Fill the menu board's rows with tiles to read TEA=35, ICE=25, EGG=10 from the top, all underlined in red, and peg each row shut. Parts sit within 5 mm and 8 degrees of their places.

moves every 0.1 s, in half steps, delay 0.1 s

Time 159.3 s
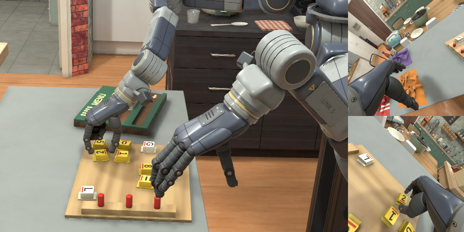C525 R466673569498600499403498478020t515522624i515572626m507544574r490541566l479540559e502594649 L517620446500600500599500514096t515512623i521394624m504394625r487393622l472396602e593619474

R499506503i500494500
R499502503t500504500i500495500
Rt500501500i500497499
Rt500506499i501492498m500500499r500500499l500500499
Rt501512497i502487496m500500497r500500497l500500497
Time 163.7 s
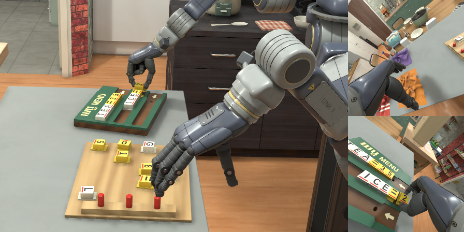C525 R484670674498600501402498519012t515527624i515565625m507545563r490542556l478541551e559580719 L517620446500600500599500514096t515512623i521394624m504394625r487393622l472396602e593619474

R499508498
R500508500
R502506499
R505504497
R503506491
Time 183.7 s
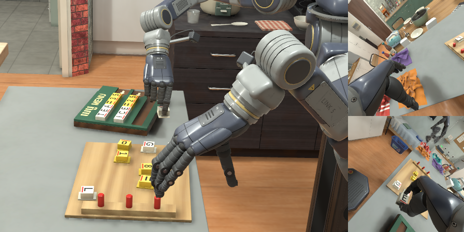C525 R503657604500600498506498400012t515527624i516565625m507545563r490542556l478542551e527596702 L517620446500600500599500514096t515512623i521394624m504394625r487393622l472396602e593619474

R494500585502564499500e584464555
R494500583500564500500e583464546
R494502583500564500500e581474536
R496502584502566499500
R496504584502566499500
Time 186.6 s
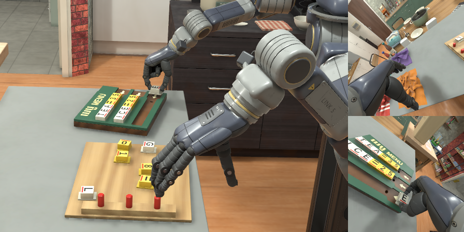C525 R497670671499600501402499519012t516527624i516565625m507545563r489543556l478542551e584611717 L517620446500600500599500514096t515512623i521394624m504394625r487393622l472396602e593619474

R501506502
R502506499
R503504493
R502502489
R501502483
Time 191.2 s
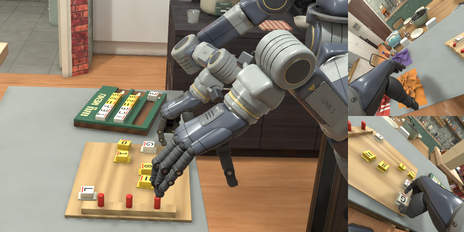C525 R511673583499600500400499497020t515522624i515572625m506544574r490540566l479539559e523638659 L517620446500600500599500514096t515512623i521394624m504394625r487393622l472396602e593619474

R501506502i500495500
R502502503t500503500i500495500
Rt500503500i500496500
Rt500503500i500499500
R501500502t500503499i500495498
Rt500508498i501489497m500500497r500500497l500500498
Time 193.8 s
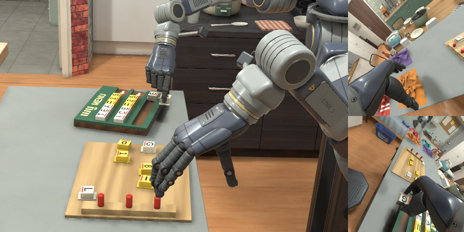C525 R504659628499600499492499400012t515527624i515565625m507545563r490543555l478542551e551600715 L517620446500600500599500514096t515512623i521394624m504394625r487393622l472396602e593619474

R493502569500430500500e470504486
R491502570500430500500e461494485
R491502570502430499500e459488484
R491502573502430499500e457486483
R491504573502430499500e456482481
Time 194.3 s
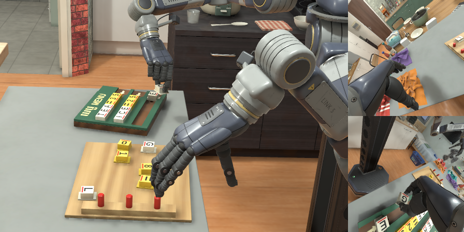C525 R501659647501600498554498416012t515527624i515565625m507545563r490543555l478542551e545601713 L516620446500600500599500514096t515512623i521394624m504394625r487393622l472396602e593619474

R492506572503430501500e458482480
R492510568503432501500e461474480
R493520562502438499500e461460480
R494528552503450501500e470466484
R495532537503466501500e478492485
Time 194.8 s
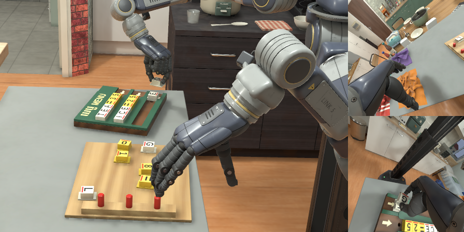C525 R498662666502600498593497465012t515527624i515565625m507545563r490543555l478542551e535594708 L517620446500600500599500514096t515512623i521394624m504394625r487393622l472396602e593619474

R498532518502482499500e489508490
R502528506500492500500e490512492
R501516502
R501504502
R503500501
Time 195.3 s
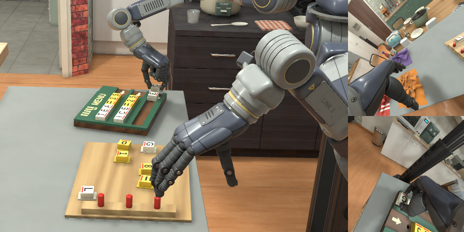C525 R497670671502600499598497481012t515527624i515565625m507545563r490543555l478542551e532594706 L516620446500600500599500514096t515512623i521394624m504394625r487393622l472396602e593619474

hold
hold
R500502500501502502500
R498506497503504501500
R499508496
R502508499500502500500
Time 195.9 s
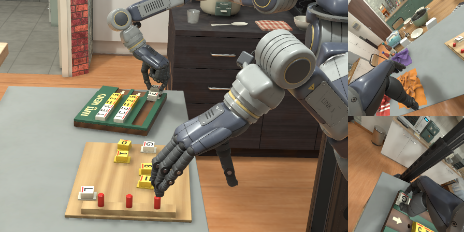C525 R497670671502600500598498480012t515527624i515565625m507545563r490543555l478542551e531595705 L517620446500600500599500514096t515512623i521394624m504394625r487393622l472396602e593619474

R503506498
R504504495
R502504489t502513497
R500502481
R496500476
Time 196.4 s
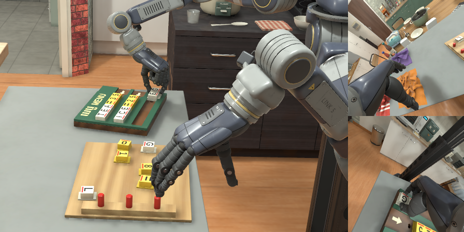C525 R497672669502600500598498479012t515527624i515565625m507545563r490543555l478542551e531596705 L517620446500600500599500514096t515512623i521394624m504394625r487393622l472396602e593619474

R495498474
R496498479
R497498485t501510498i501490497
R500500488t500503499i500497499
R500500493t500499500i500501500
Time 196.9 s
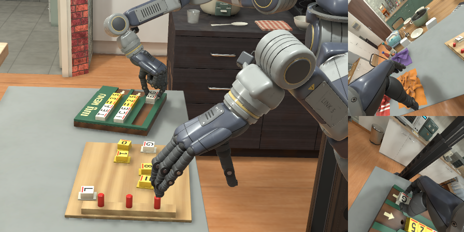C525 R496672663502600500598498479012t516527624i515565625m507545563r490543555l478542551e528598702 L517620446500600500599500514096t515512623i521394624m504394625r487393622l472396602e593619474

Rt500498500i500502500
Rt500497500i500503500
Rt500496500i500504500
Rt500498500
R503496501
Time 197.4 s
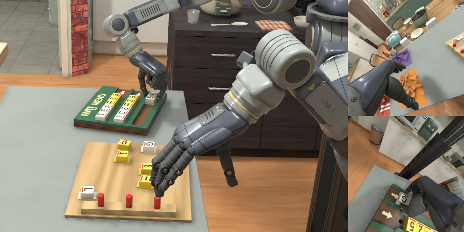C525 R495672662502600500598498479018t515523624i515569625m507545563r490543555l478542551e527598702 L517620446500600500599500514096t515512623i521394624m504394625r487393622l472396602e593619474

R503486501e498484501
R501472497i500501500m500499504r500498504l501498502
R501462483498498501500m500498507r500499503l500499503
R502458463494498502500i500501500m500499509r500498507l501498505
R501468432492496503500t500499500r500499504l500499504
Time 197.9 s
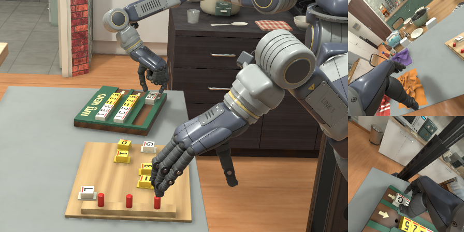C525 R495667660502600500598498479019t515522624i515571625m507543566r490542558l478541553e527595702 L517620446500600500599500514096t515512623i521394624m504394625r487393622l472396602e593619474

R501482406489494502500m500501504e467504469
R500492390487494502500r500500502l500500502e461510459
R500494383485494503500m500500502e458516451
R502496379485492503500r500500502l500500502e454516441
R502498379485492503500r500500502e454516434
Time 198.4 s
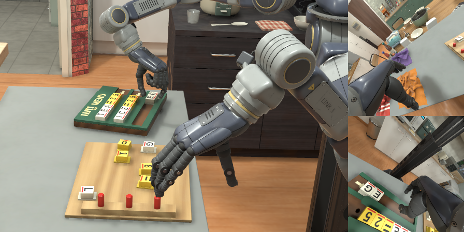C525 R495662634500599489599498485020t515522624i515572625m507544573r490541563l478540557e519596693 L516620446500600500599500514096t515512623i521394624m504394625r487393622l472396602e593619474

R502500379485492503500l501500501e457520428
R500504380485494503500r500500502e462522424
R501512385485494503500r500499501l501499501e467524421
R501518392487494502500e473524419
R499524412488494500500e482524428
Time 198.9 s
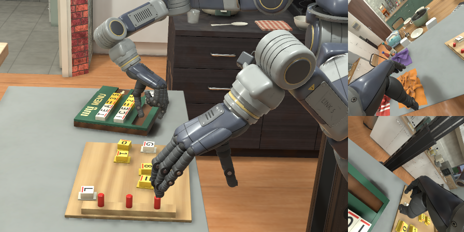C525 R495663599500597476600498492020t515522624i515572625m507543574r491541566l479539559e508601673 L517620446500600500599500514096t515512623i521394624m504394625r487393622l472396602e593619474

R500528435489496502500e490524444
R501524466494498502500e496516469
R502514489
R503506501
hold
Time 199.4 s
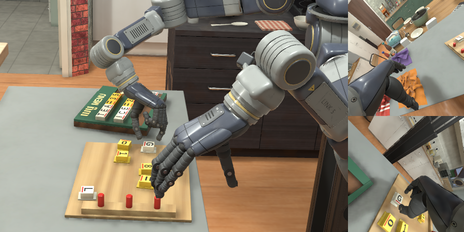C525 R495669583500595470600498496020t515522624i515572625m507543574r491540566l479539560e505606660 L517620446500600500599500514096t515512623i521394624m504394625r487393622l472396602e593620474

hold
hold
R499510503498498501500
R498520504
R501520504
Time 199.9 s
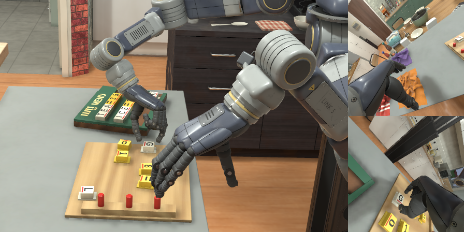C525 R495671583500595469600499497020t515522624i515572625m507543574r491540566l479539560e505607660 L517620446500600500599500514096t515512623i521394624m504394625r487393622l472396602e593619474

R502516503t500503500i500496500
R501512502t500504500i500495500
R501506502i500495500
Rt500503500i500495500
Rt500503501
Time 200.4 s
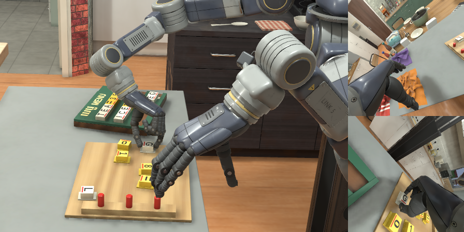C525 R495675583500595469600499497015t515525624i515567626m507543574r491540566l479539560e506609659 L517620446500600500599500514096t515512623i521394624m504394625r487393622l472396602e593619474

Rt500499500i500499499
Rt500505499i501494498m500500499r500500499l500501499
R501496502t501510497i502489497m500500497r500500497l500500498
R503478501t501514496i502487496l501500497
R504458502m500500497r500500497l501500497e497476509
R504442509499508498500t501513497i501487497m500500497r500500497e497470521
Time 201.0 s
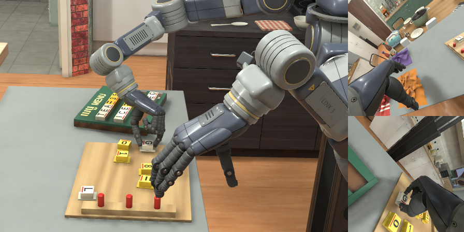C525 R495673583500595469600499497012t515526624i516564625m507543572r491540564l479539558e506608660 L516620446500600500599500514096t515512623i521394624m504394625r487393622l472396602e593619474

R502438518499516498500m500500497l500500497
R504456531500530500500m500500497r499500497
R506478542500544500500i502487496m500500497l500500498
R506490553500554500500m500500497r500501497l500501498e543504594
R505494559500562500500e553500599
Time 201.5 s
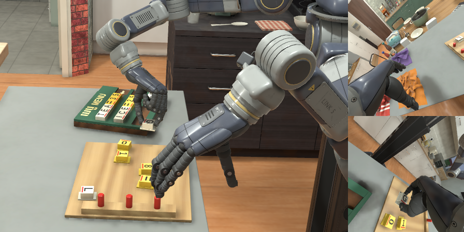C525 R495661589493595470597499474012t515526624i515564625m507543567r490540560l479539554e509604674 L517620446500600500599500514096t515512623i521394624m504394625r487393622l472396602e593619474

R506496561500564500500m500500497r500501498l500501498e564500597
R508496559497564499500e567494588
R507494558497564499500e572488580
R505496559500564500500t501514496m500501499r500501499l500501499
R505496559500564500500
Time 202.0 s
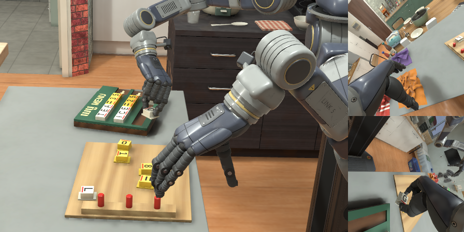C525 R495659605477595478564498423012t515526624i515564625m507544564r490541557l479540552e526602700 L517620446500600500599500514096t515512623i521394624m504394625r487393622l472396602e593619474

R505498559500564500500
R505498559500564500500r499502499l500501500e567460544
R505498559502566499500e559448535
R504498557502566499500
R504500557500564500500
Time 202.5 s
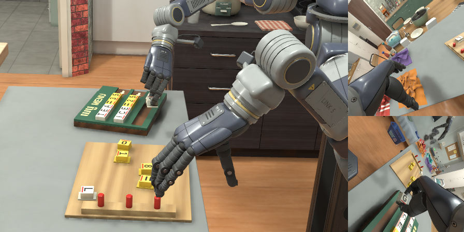C525 R496659622469595497507499400012t515527624i515564625m507544563r490543556l478542551e547594714 L517620446500600500599500514096t515512623i521394624m504394625r487393622l472396602e593619474

R504500557500564500500
R504500557500566500500e565542515
R502500558500566500500
R499500560501566502500
R498502559501566502500
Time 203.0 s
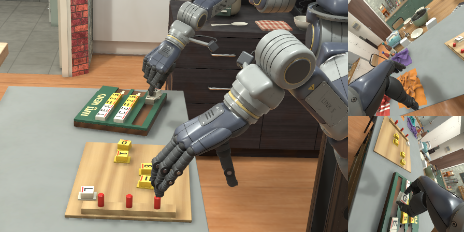C525 R497659639473595515447498415012t515527624i515564625m507544563r490543556l478542551e564598719 L517620446500600500599500514096t515512623i521394624m504394625r487393622l472396602e593619474

R498502559500566500500
R501502559500566500500
R501504559503566501500
R501504559502566499500e493546483
R501506559502564499500e486538483
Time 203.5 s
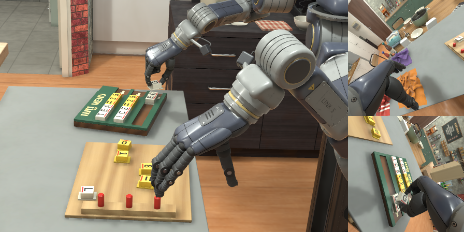C525 R497660655487595528407498463012t515527624i515564625m507544563r490543556l478542551e574616715 L517620446500600500599500514096t515512623i521394624m504394625r487393622l472396602e593619474

R500514555502558499500e486536483
R500522548502552499500
R501532538502538499500
R501536523501524502500
R503530512501512502500
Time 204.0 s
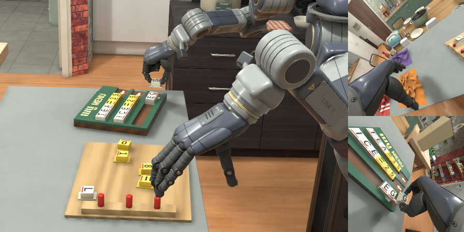C525 R497665669503595531401499513012t515527624i515564625m507544563r490543556l478542551e572626711 L516620446500600500599500514096t515512623i521394624m504394625r487393622l472396602e593619474

R502520503
R501510502
hold
hold
hold
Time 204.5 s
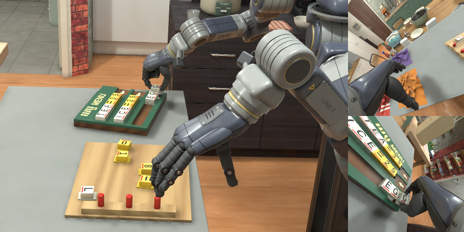C525 R497670671504595531402498518012t515527624i515564625m507544563r490543556l478542551e573628709 L517620446500600500599500514096t515512623i521394624m504394625r487393622l472396602e593619474

R500504500
R500508500
R500508500499502498500
R500506500
R502506496500500500500
R503504493
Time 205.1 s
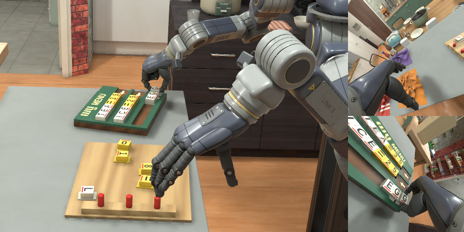C525 R496671670505595531402499519012t515527624i515564625m507544563r490543556l478542551e573629709 L517620446500600500599500514096t515512623i521394624m504394625r487393622l472396602e593619474

R502502489
R501502483
R497500478
R496500476
R496500479
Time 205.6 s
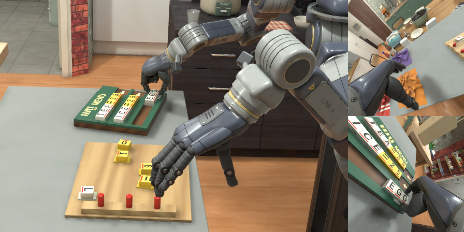C525 R496672666505595531402499519012t515527624i515565625m507544563r490543556l478542551e569631707 L516620446500600500599500514096t515512623i521394624m504394625r487393622l472396602e593619474

R496500483t501509498i502490497
R498500489t500503499i500497499
R500498493t500499500i500501500
Rt500498500i500502500e491496501
Rt500497500i500503500
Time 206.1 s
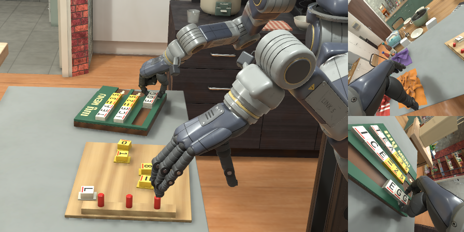C525 R495672662505595531402499519014t515526624i515566625m507544563r490543556l478542551e565633705 L517620446500600500599500514096t515512623i521394624m504394625r487393622l472396602e593619474

Rt500497500i500503500
Ri500504500m500500501
R501498502t500499500m500499505r500499502l500500503
R501486502i500502500m500498507r500498506l501498505
R502474499m499499507r500499504l501497506
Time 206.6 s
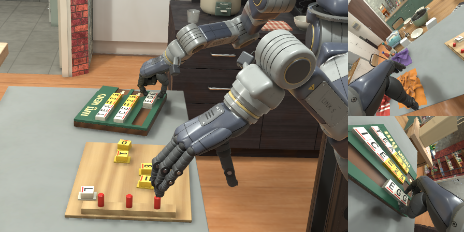C525 R495672662505595531402499519019t515522624i515571625m507544565r490543556l478542551e564632705 L517620446500600500599500514096t515512623i521394624m504394625r487393622l472396602e593619474

R502462484497500499500t500499501m499500506r500499506l500499503
R500458464r500499505l500500502
R502468437496498501500l500500502
R502480415494498502500m500501502e424520454
R502486401494498502500r500500501e416520438
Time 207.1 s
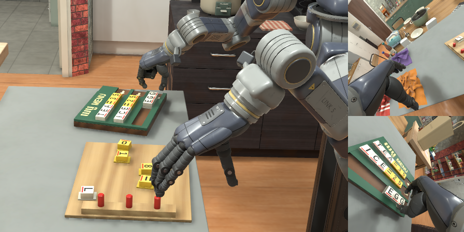C525 R495663653504596529402499518020t514521625i515572625m506543573r490540565l478540558e555634701 L517620446500600500599500514096t515512623i521394624m504394625r487393622l472396602e593619474

R501490392492498503500l501500501e416520423
R500492390492498503500e421518416
R501492389491498501500e427512411
R501494389491498501500l500499501e416478423
R501496389491496501500e408450429
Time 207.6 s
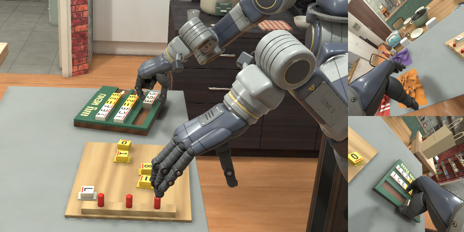C525 R495660623503598522401499517021t514521625i515572625m506544574r490540566l479540559e533639679 L516620446500600500599500514096t515512623i521394624m504394625r487393622l472396602e593619474

R500496390491496501500e424456421
R501498389489498502500e451478410
R502500391489498502500e469490405
R502500391489496502500e479492406
R502502391489496502500e487490408
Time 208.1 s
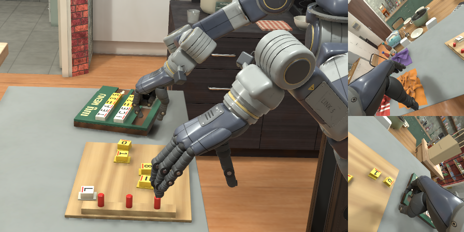C525 R495660592501599514401499515021t515521625i515572625m506544574r490540566l478539560e515630656 L516620446500600500599500514096t515512623i521394624m504394625r487393622l472396602e593619474

R501504392492498503500e493486409
R500506390491498501500e498484410
R501508392489498502500e503484414
R500514395489498502500e509484420
R502520401491496501500
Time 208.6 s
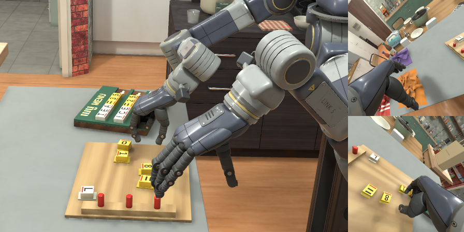C525 R495662560500600506401499513021t515521625i515572625m506544574r490540566l478539560e514626630 L517620446500600500599500514096t515512623i521394624m504394625r487393622l472396602e593619474

R501524421492498503500
R500528442494498502500
R499524469
R501514490497500502500
R500506500
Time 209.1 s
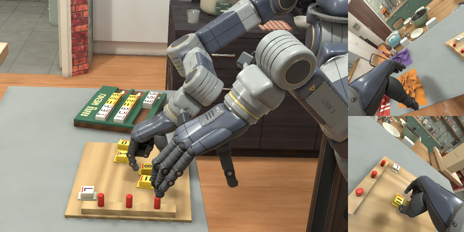C525 R495669540500600501401499511021t515521625i515572625m506544574r490540566l478539560e519624615 L517620446500600500599500514096t515512623i521394624m504394625r487393622l472396602e593619474

R501502502
hold
hold
R502508503
R505518504500498500500
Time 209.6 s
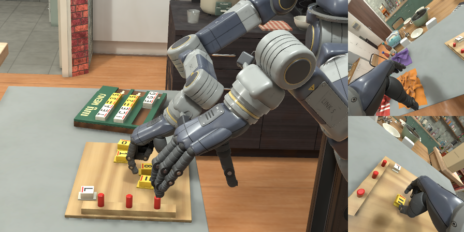C525 R495670539499600500401499512021t515521625i515572625m506544574r490540566l478539560e519625615 L517620446500600500599500514096t515512623i521394624m504394625r487393622l472396602e593619474

R505520504
R502516503t501505500i500496500
R501510502t501506500i500495500
R501506502t500506500i500495500
Rt500505500i500495500
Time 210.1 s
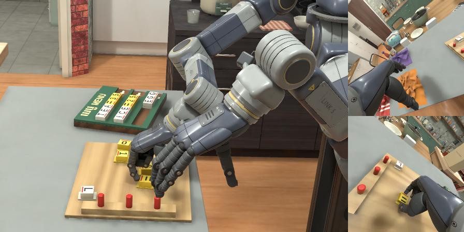C525 R495674539499600500401499511015t515526625i515568625m506544574r490540566l478539560e520627615 L517620446500600500599500514096t515512623i521394624m504394625r487393622l472396602e593619474

Rt500503499i500497499
Rt501508498i501492498m500500498r500500498l501501498
Rt501513496i502487496m500500497r500500497
Rt501514496m500500497l501501497
Rt501514496i502486496m500500497r500500497
R501488502m500500497r500500497l501500498
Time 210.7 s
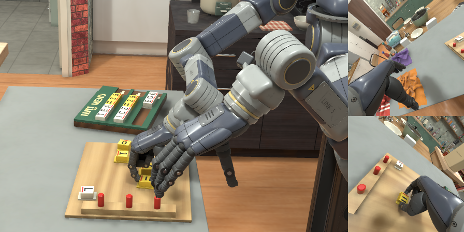C525 R495675539499600500401499511011t515529624i515566625m506544572r490540564l479540558e520627615 L516620446500600500599500514096t515512623i521394624m504394625r487393622l472396602e593619474

R501468502m500500497l500500498e491482494
R503448508501496502500m500500497r500500497l500500498e483478504
R502434518500490500500e479480516
R501442538500478500500m500500497r500501497l500501498e475492545
R501464559500462500500e473506582
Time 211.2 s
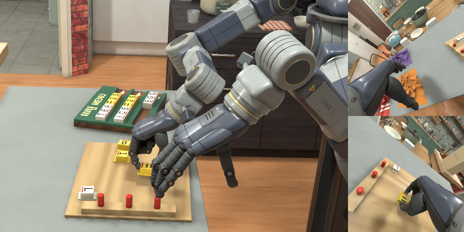C525 R495665541498600500400498507011t515529624i516566625m506544567r490540560l479540554e517624617 L517620446500600500599500514096t515512623i521394624m504394625r487393622l472396602e593619474

R504484579500450500500m500500497r500501498l500501498e479518614
R503490592500442500500e489520636
R504492598500436500500e502516649
R505490599501434497500m500501498r500501499l500501499e517508654
R505490599501434497500e534500650
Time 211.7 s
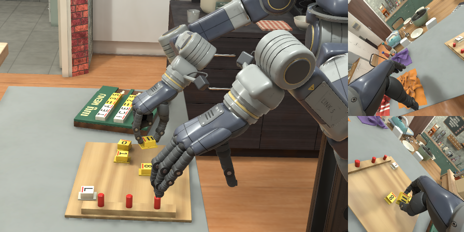C525 R495659562498600499409498459011t515529624i515566625m506544564r490541557l478541552e513627650 L516620446500600500599500514096t515512623i521394624m504394625r487393622l472396602e593619474

R504492600500434500500e547492641
R502494602500434500500r499501499e554480630
R502496602502434499500
R502498602502436499500
R502498602500436500500
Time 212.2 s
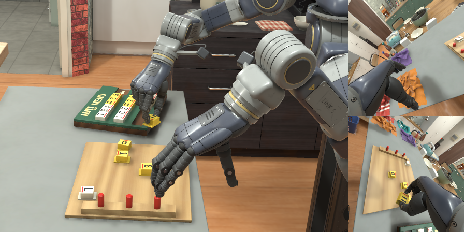C525 R496657589499600499451499413011t515529624i515566625m506545562r490543556l478542551e526624688 L517620446500600500599500514096t515512623i521394624m504394625r487393622l472396602e593619474

R499498601499434498500
R499498601501434497500
R499500601502434499500
R502502602500432500500
R502502602501432497500e500478512
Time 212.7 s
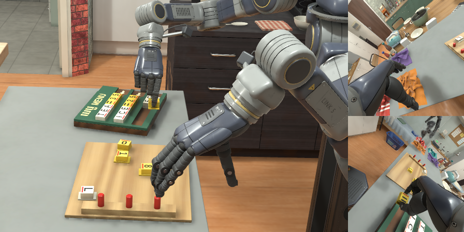C525 R496657616499600498511498401011t515529624i515566625m506545562r489543556l478542551e538619702 L517620446500600500599500514096t515512623i521394624m504394625r487393622l472396602e593619474

R502502602501434497500e491472508
R502504602502434499500e486472504
R502506602502434499500e483468504
R504506600503432498500e476444506
R504506600504432499500e473418510
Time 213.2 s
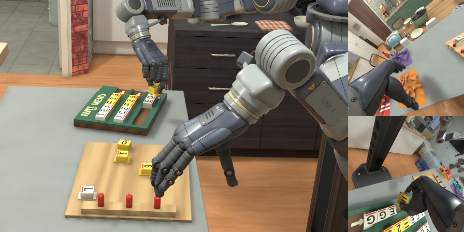C525 R497658644500600497567497426011t515529624i515566625m506545562r489543556l478542551e538613705 L517620446500600500599500514096t515512623i521394624m504394625r487393622l472396602e593619474

R502512597503436501500e476418506
R502520587502442499500e481434500
R503526570502454499500e482458495
R500534548502468499500e488488493
R501534528500482500500
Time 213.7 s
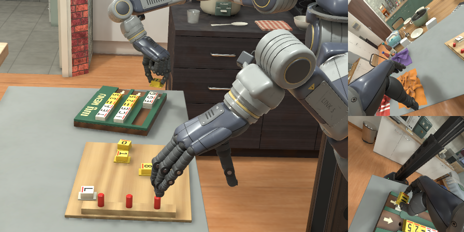C525 R497663668502600499596498473011t515529624i515566625m506545562r489543556l478542551e533595707 L517620446500600500599500514096t515512623i521394624m504394625r487393622l472396602e593619474

R500526512
R501516502501498502500
hold
R503500501
hold
